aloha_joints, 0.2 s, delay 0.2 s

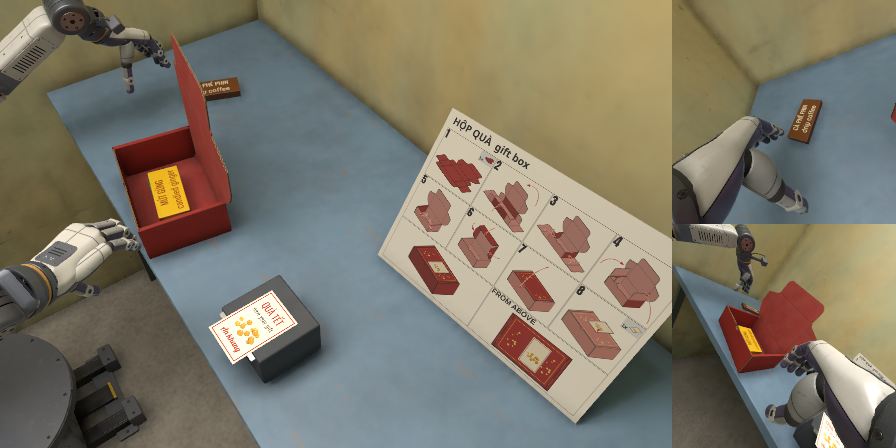R joints 21 43 -20 105 82 -55 -36, 545 -178 961, 21 33 -92, 51 77 39, 60, tips 15 9 125, 21 84 125, 4 84 126, -12 85 122, -28 87 109. L joints 22 12 10 98 -8 -87 37, 592 398 906, 10 -9 -99, -67 -74 0, 96, tips 15 11 123, 21 -103 125, 4 -104 125, -13 -105 122, -27 -100 105. Torso joints 748. Camera 781 -718 1604, 14 64 -76, 98 -22 -1
[0.379, 0.213, 0.174, 1.708, -0.140, -1.521, 0.643, 1.00, 0.015, 0.011, 0.123, 0.021, -0.103, 0.125, 0.004, -0.104, 0.125, -0.013, -0.105, 0.122, -0.027, -0.100, 0.105, 0.365, 0.756, -0.353, 1.834, 1.426, -0.962, -0.635, 0.62, 0.015, 0.009, 0.125, 0.021, 0.084, 0.125, 0.004, 0.084, 0.126, -0.012, 0.085, 0.122, -0.028, 0.087, 0.109, 0.748]

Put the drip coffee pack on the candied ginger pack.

[0.497, 0.217, 0.120, 1.485, -0.265, -1.469, 0.900, 1.00, 0.015, 0.011, 0.123, 0.021, -0.105, 0.125, 0.004, -0.105, 0.125, -0.013, -0.105, 0.122, -0.028, -0.103, 0.102, 0.366, 0.756, -0.352, 1.833, 1.428, -0.963, -0.636, 0.63, 0.015, 0.009, 0.125, 0.021, 0.084, 0.126, 0.004, 0.085, 0.126, -0.012, 0.085, 0.122, -0.028, 0.087, 0.109, 0.748]
